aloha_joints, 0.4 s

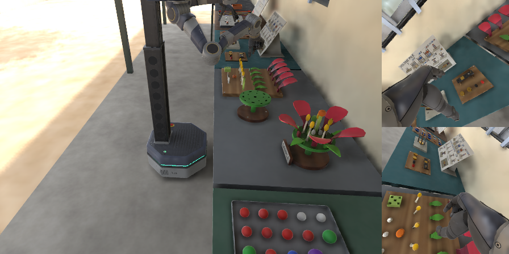R joints 40 60 -66 90 73 -77 -21, 512 -99 1018, -4 2 -100, 50 87 -1, 27, tips 15 15 125, 16 71 126, 6 43 74, -10 40 66, -21 39 60. L joints -17 99 82 122 -66 -102 -102, 370 371 1112, -1 0 -100, -100 0 1, 96, tips 15 12 123, 21 -106 124, 4 -106 125, -13 -107 122, -28 -104 102. Torso joints 649. Base. Camera 272 -1591 1519, -8 81 -58, 100 9 -2
[-0.297, 1.723, 1.423, 2.138, -1.153, -1.773, -1.776, 1.00, 0.015, 0.012, 0.123, 0.021, -0.106, 0.124, 0.004, -0.106, 0.125, -0.013, -0.107, 0.122, -0.028, -0.104, 0.102, 0.701, 1.045, -1.154, 1.568, 1.281, -1.345, -0.370, 0.28, 0.015, 0.015, 0.125, 0.016, 0.071, 0.126, 0.006, 0.043, 0.074, -0.010, 0.040, 0.066, -0.021, 0.039, 0.060, 0.649, 0.000, 0.000, 0.000]

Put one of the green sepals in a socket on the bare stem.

[-0.296, 1.723, 1.423, 2.140, -1.153, -1.774, -1.779, 1.00, 0.015, 0.012, 0.123, 0.021, -0.106, 0.124, 0.004, -0.106, 0.125, -0.013, -0.107, 0.122, -0.028, -0.104, 0.102, 0.351, 1.038, -1.174, 1.103, 1.471, -1.283, -0.943, 0.05, 0.016, 0.028, 0.123, 0.017, 0.060, 0.123, 0.006, 0.043, 0.074, -0.010, 0.040, 0.066, -0.021, 0.039, 0.060, 0.649, 0.000, 0.000, 0.000]
